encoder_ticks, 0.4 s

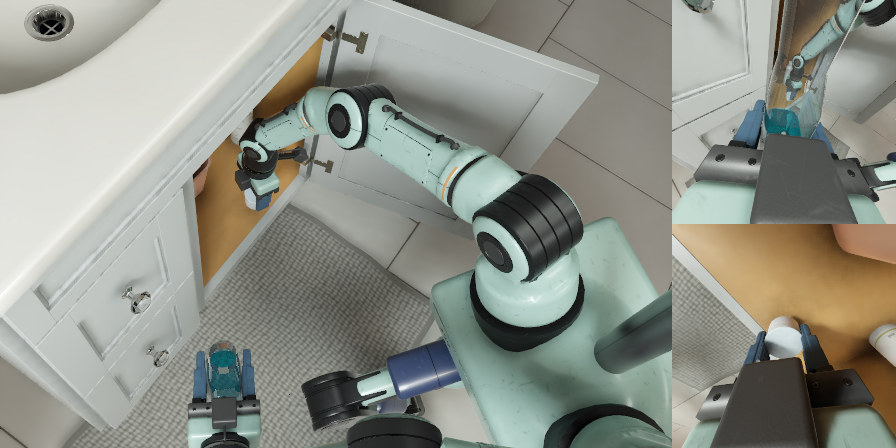R joints 72 85 27 47 -39 30 -57, 128 -598 158, 1 0 -100, 17 -98 0, 46. L joints -38 71 -37 84 -86 -81 26, 321 -190 503, -27 -92 -29, -96 28 0, 54. Torso joints 42. Camera 384 41 1500, -27 -35 -90, -93 35 14
2865,3012,2357,2580,1610,2391,1402,46,1616,2859,1629,3003,1072,1124,2344,54,42

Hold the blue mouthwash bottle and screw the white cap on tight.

2994,2823,2387,2988,1640,2241,1464,41,1615,2858,1628,3004,1072,1124,2343,48,42
